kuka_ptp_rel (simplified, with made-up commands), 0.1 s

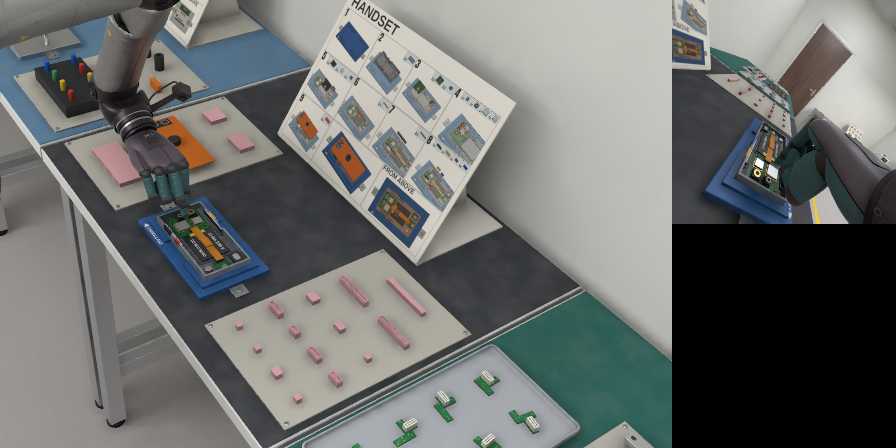R joints -8 92 35 81 95 -99 -3, 441 56 50, 0 -45 -89, -1 -89 45, 0, tips 21 44 80, 17 48 125, 6 44 74, -10 40 66, -22 39 60. Torso joints 868. Base. Camera -64 -952 979, 48 59 -64, 81 -58 7

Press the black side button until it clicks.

PTP_REL {A1 -0.17, A2 -0.31, A3 -0.05, A4 0.87, A5 0.43, A6 0.11, A7 0.70}
SET_torso({t1 -3.3})
